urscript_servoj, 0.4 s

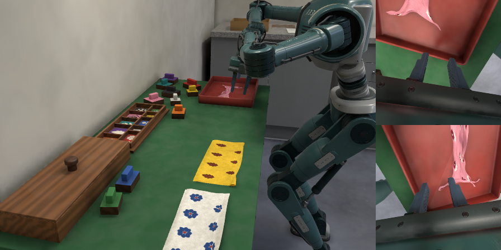R joints 93 26 -100 123 -102 82 7, 355 -48 68, 16 1 -99, 99 1 16, 38. L joints 75 46 -82 131 72 -93 -6, 357 144 68, 15 0 -99, -99 -1 -15, 38. Torso joints 314. Base. Camera 218 1477 490, 23 -89 -40, -97 -25 0
servoj([1.6215, 0.4496, -1.7473, 2.1393, -1.7761, 1.4290, 0.1296]) # right
rq_move(167) # right
servoj([1.3143, 0.8064, -1.4356, 2.2845, 1.2488, -1.6304, -0.1107]) # left
rq_move(166) # left
set_torso([0.314])
set_base([0.000, 0.000, 0.0000])

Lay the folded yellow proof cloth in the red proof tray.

servoj([1.6185, 0.3404, -1.7568, 2.1947, -1.8583, 1.4662, 0.3029]) # right
rq_move(176) # right
servoj([1.2922, 0.8902, -1.4520, 2.4341, 1.1538, -1.6282, -0.0468]) # left
rq_move(175) # left
set_base([0.000, 0.000, 0.0001])
